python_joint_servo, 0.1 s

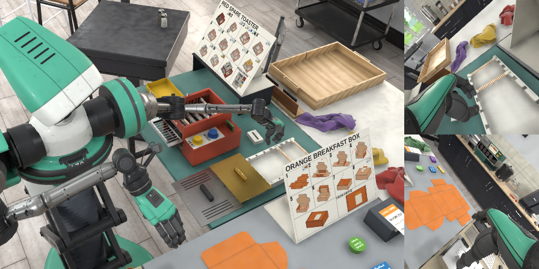R joints 110 16 -79 96 -108 85 -119, 482 88 370, 0 0 -100, 94 34 0, 96, tips 15 -12 123, 21 106 124, 4 106 125, -13 107 122, -28 104 102. L joints -25 46 59 88 26 -80 49, 211 770 106, 0 -4 -100, -1 -100 4, 21, tips 15 -29 124, 23 -65 125, 7 -64 126, -10 -40 66, -22 -40 59. Torso joints 254. Base. Camera 1061 -251 1320, -58 45 -68, 58 81 4
right.servo_j([1.913, 0.282, -1.374, 1.684, -1.888, 1.490, -2.076])
right.gripper.move(0.096)
right.move_thumb(0.015, -0.012, 0.123)
right.move_index(0.021, 0.106, 0.124)
right.move_middle(0.004, 0.106, 0.125)
right.move_ring(-0.013, 0.107, 0.122)
right.move_little(-0.028, 0.104, 0.102)
left.servo_j([-0.434, 0.806, 1.024, 1.530, 0.450, -1.401, 0.857])
left.gripper.move(0.021)
left.move_thumb(0.015, -0.029, 0.124)
left.move_index(0.023, -0.065, 0.125)
left.move_middle(0.007, -0.064, 0.126)
left.move_ring(-0.010, -0.040, 0.066)
left.move_little(-0.022, -0.040, 0.059)
torso.move(0.254)
base.move(0.000, 0.000, 0.000)

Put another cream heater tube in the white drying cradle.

right.servo_j([1.911, 0.281, -1.376, 1.683, -1.890, 1.488, -2.076])
left.servo_j([-0.539, 0.697, 1.176, 1.733, 0.501, -1.516, 0.807])
left.move_index(0.023, -0.065, 0.126)
left.move_little(-0.021, -0.039, 0.059)
torso.move(0.255)
